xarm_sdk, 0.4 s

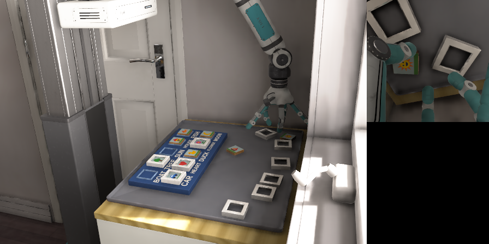R 622 199 60, 0 0 -100, -35 94 0, 58, tips 0 -37 147, 112 -36 130, 22 30 147, -21 30 147, -111 -36 131. Camera 790 -1118 612, -35 86 -37, 93 36 -6
arm.set_servo_cartesian([621.6, 198.9, 60.3, -179.9, -0.1, -159.3])
arm.set_gripper_position(312)
arm.move_thumb(0.0, -37.0, 147.3)
arm.move_index(111.7, -36.1, 130.4)
arm.move_middle(21.8, 30.0, 146.8)
arm.move_ring(-21.5, 30.0, 147.1)
arm.move_little(-110.7, -35.6, 131.2)

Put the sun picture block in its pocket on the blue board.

arm.set_servo_cartesian([644.8, 202.9, 59.4, -180.0, -0.2, -116.5])
arm.set_gripper_position(314)
arm.move_thumb(0.0, -36.5, 147.3)
arm.move_index(112.4, -36.3, 129.7)
arm.move_middle(21.6, 30.0, 146.7)
arm.move_ring(-21.7, 30.1, 147.0)
arm.move_little(-114.2, -37.1, 127.4)
